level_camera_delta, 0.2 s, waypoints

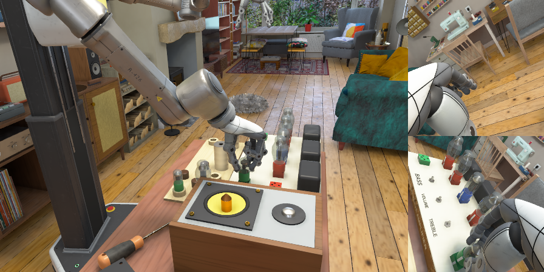R 81 374 664, 0 100 0, 94 0 35, 19, tips 15 30 134, 26 65 136, 7 66 135, -11 47 60. L 187 91 1267, 0 100 0, -100 0 9, 104, tips 9 10 133, 25 -112 135, 7 -113 135, -11 -113 131. Camera 488, -2 40 92, 100 5 0

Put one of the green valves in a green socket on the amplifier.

R500500500500500500501t500500501i500501499m500501500r500499500 L500500500500500500500
